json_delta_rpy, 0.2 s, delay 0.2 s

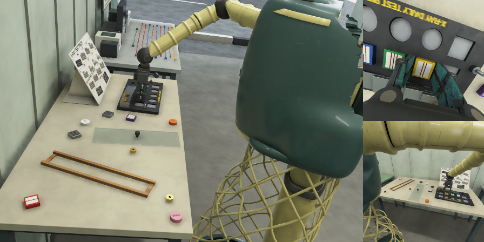R 785 -281 37, 1 1 -100, -42 91 0, 52. Base. Camera -60 1178 835, 33 -81 -48, -89 -44 13

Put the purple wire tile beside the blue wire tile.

{"arm": {"position": {"x": -6.1, "y": 17.5, "z": 15.8}, "rotation": {"roll": 0.0, "pitch": 0.0, "yaw": -0.7}}}
